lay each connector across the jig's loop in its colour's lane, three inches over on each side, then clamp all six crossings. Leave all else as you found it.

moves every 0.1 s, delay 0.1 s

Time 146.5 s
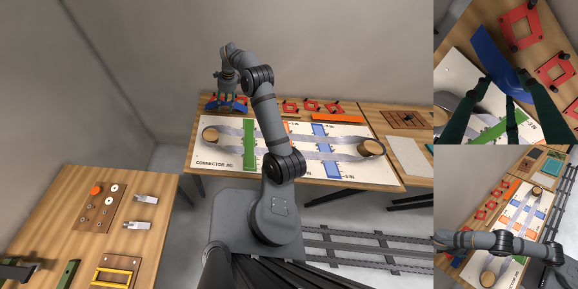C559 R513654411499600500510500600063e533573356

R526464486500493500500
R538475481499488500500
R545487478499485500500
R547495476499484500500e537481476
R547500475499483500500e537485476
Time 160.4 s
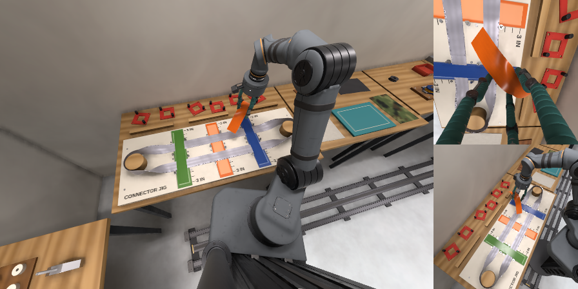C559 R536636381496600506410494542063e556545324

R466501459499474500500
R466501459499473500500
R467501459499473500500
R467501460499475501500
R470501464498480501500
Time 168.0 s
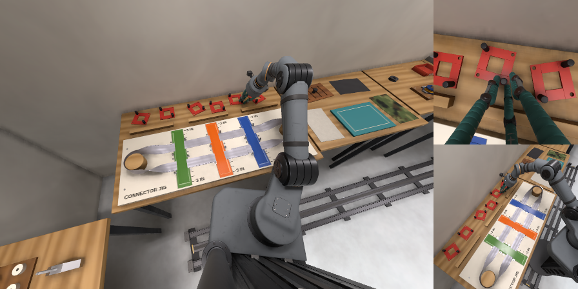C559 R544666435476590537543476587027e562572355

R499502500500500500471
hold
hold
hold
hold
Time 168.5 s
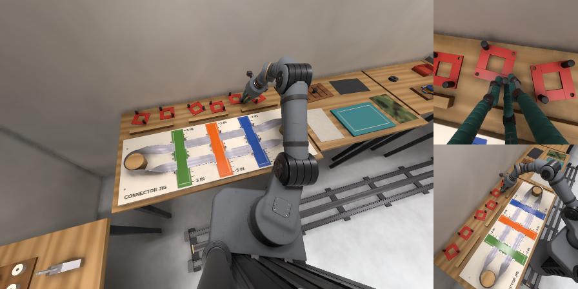C559 R544666435476590537543476587019e562572355

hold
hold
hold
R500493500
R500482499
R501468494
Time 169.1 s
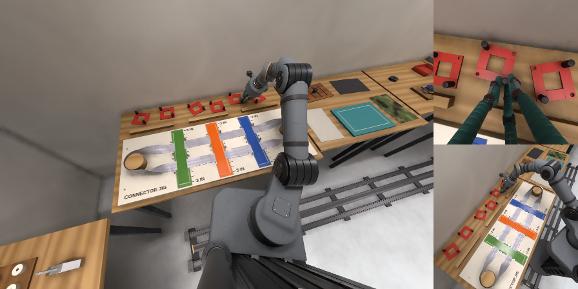C559 R544665434476590536543476587018e562572355

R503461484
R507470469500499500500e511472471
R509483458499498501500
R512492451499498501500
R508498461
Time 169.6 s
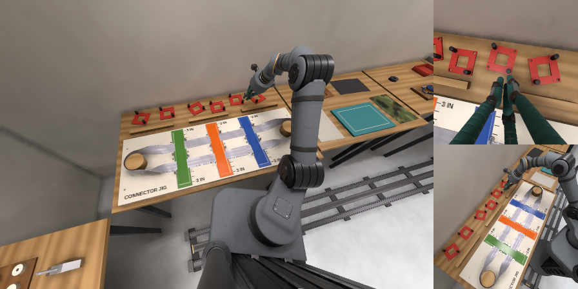C559 R546650423476590537542476587006e565559342

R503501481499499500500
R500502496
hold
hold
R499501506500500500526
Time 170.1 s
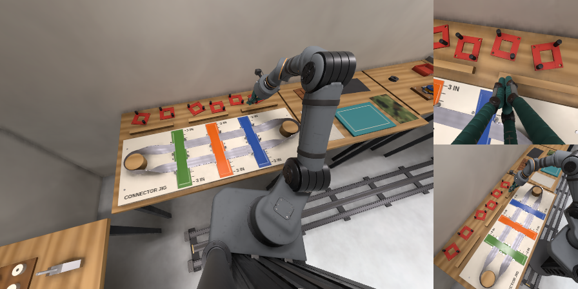C559 R548650412475590536541476588002e568553334

R497504514
R495507525
R494508531500501500500
R494508531
R495507527501501500500
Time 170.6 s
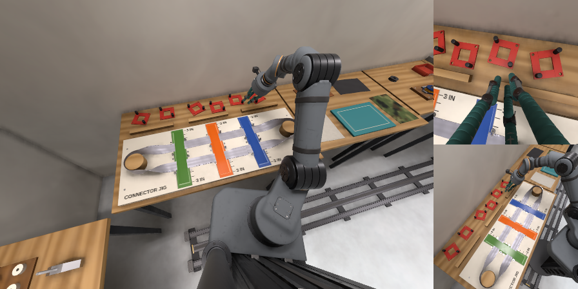C559 R547652422475590535542477588027e566559343

R496505520
R498503513
R499501507
R500501503
R500500501
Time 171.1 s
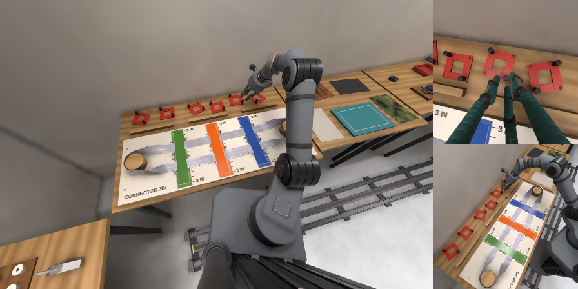C559 R545655431475590536542477588028e563566350

hold
hold
hold
R500507501
R499514503
R498521504
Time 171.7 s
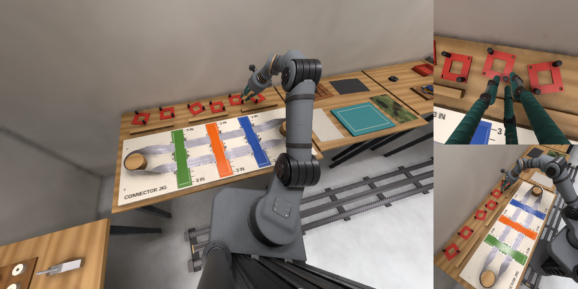C559 R545657432475590536542476587028e563566351

R497523504
R497519504500499500500
R498513503
R499507501
hold
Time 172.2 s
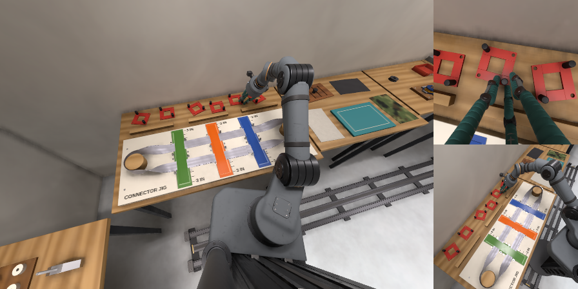C559 R544666434475590536541476588028e563572355

hold
R499502500500500500472
hold
hold
hold
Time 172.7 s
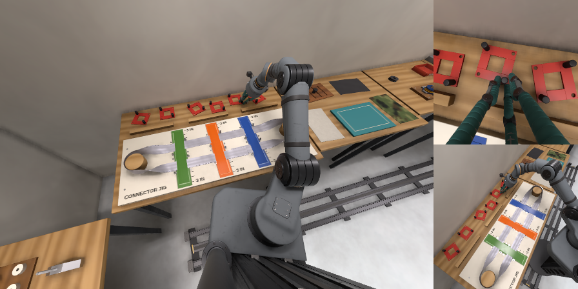C559 R543666434475590536542476588020e562572355

hold
hold
hold
hold
R500492501
R501482499
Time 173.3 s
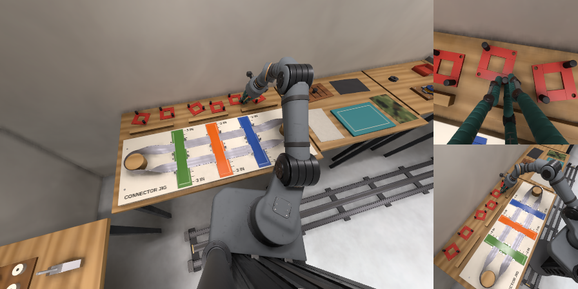C559 R543666434475590536542476588019e562572355

R502468494
R504461484
R506469470
R509482458499499500500
R511492451499498500500
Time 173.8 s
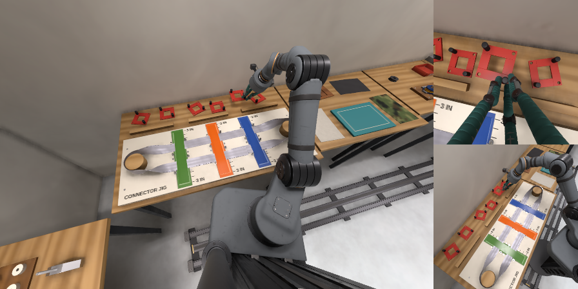C559 R545651425476590537541475588019e564561346

R511497449499498501500
R511500448499498501500e517482462
R511500449499498500500
R511500448499498500500
R511500448499498501500
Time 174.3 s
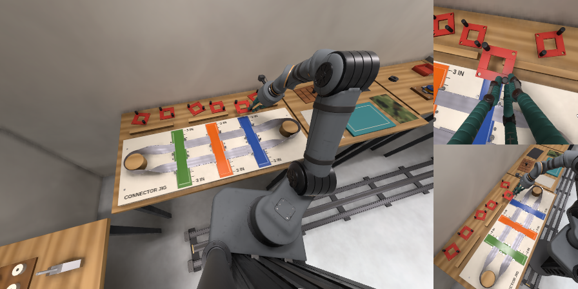C559 R551649397475590536539475589019e571549325

R511500449499498501500
R512500449499498500500
R511500449499498500500
R511500449499498500500
R511500449499498501500
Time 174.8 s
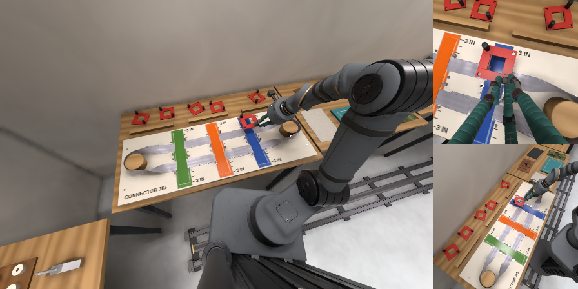C559 R557649370474590535536475590019e577541304

R511501450499498501500
R510501452e511497460
R509501458499499500500e510499462
R507504466e507501472
R505508475e504502484
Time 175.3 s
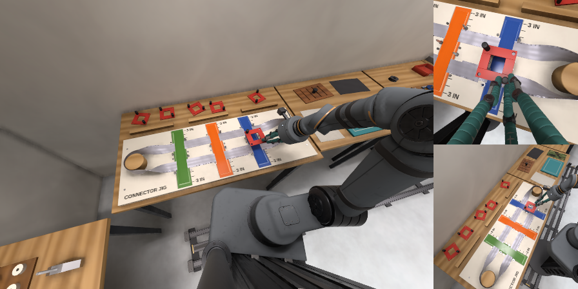C559 R563649345473590535534475591019e583539282

R502510487e502503496
R501509496e501504503
R500506500e501505503
R500503500e500503500
Re500502499
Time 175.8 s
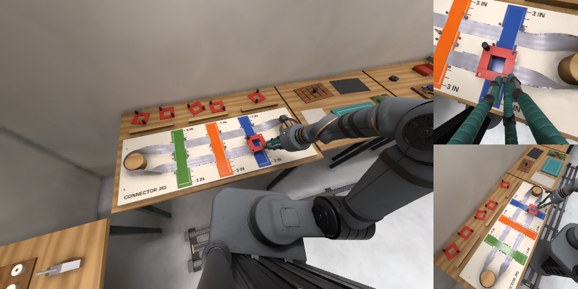C559 R564653340473590534534476591019e584540278

hold
hold
hold
R502503498500501501500
R504506496501502501500
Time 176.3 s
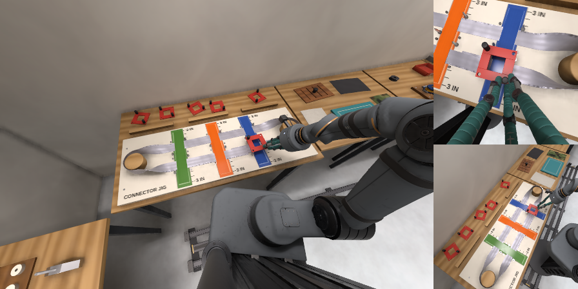C559 R564653340473590534534476591019e584540278

R503508497
R501508498
R500509500
R500509500
R500508499
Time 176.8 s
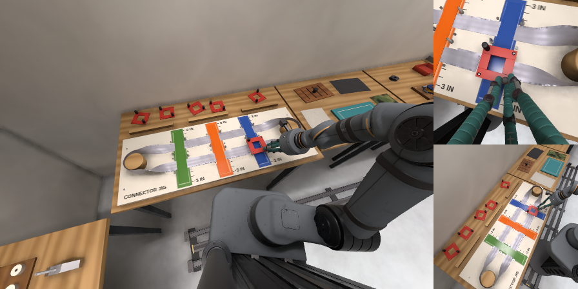C559 R565658339473590535536476590019e584542279

R500506500
hold
R500501500
hold
hold
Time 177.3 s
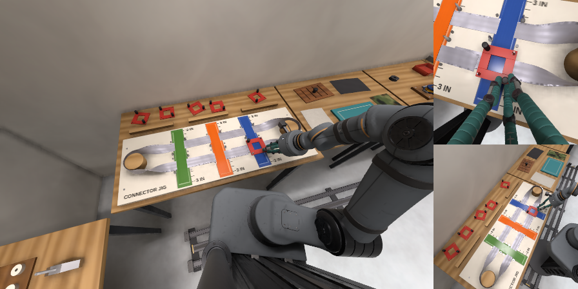C559 R565660339473590535536476590018e584544281

R500501500500500500510
R500501500500500500509
hold
hold
hold
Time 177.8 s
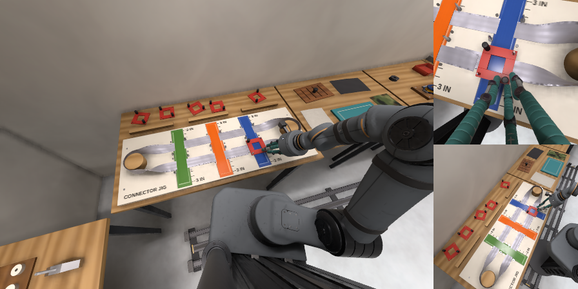C559 R565660339473589535536476590027e584544281

hold
R501492499
R502481499
R504470506499502500500
R505466517499504500500
R504478536498509500500
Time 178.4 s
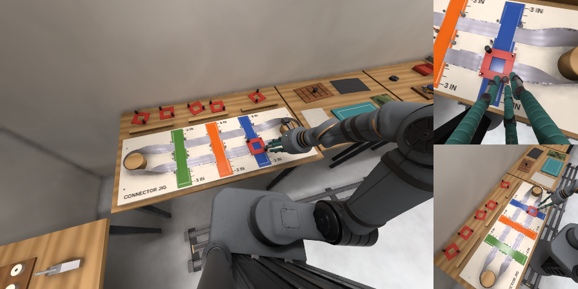C559 R566652340473589536537476590028e584539277

R503494553497513500500
R501503562497515500500e495507551
R500505563498516499500
R501505561499517499500
R500506563499517499500
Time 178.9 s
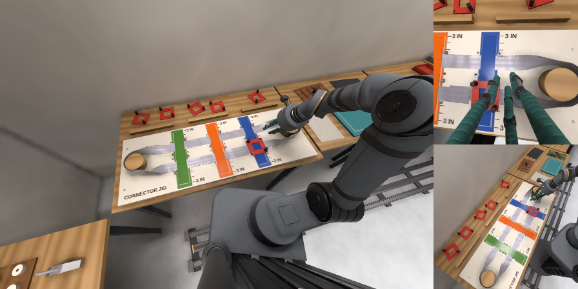C559 R567649366481591536556480580028e582542295

R500506564500516500500
R500505562501516500500
R501505561501517499500
R500506563501517499500
R500506562502516499500
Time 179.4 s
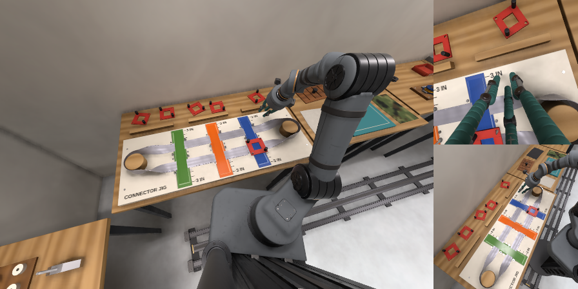C559 R567652399492592538577482561028e573548324

R502505559502515499500e485525542
R501504551502512499500
R501504542502509500500
R500502530
R501501519
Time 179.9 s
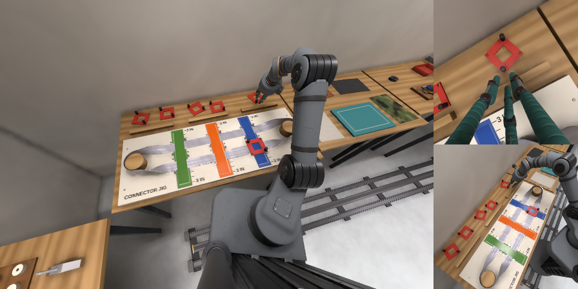C559 R567655427501592539589482541028e566561345

R501500510
R500500505
hold
hold
hold
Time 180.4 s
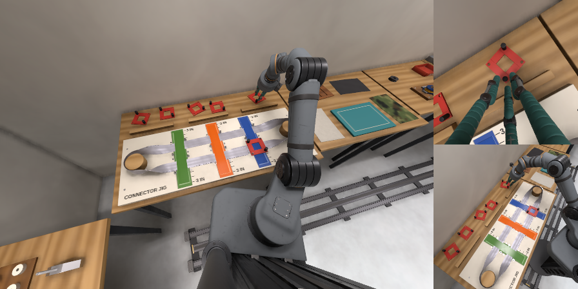C559 R567655433501592540590481540028e565564349

R499506502
R498514503
R498521505
R499523505
R500518504
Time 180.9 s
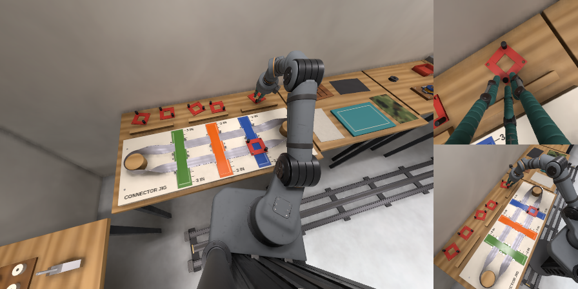C559 R567661434501591540590481540028e565567351

R500512503
R500507501
hold
hold
R500503501500500500472
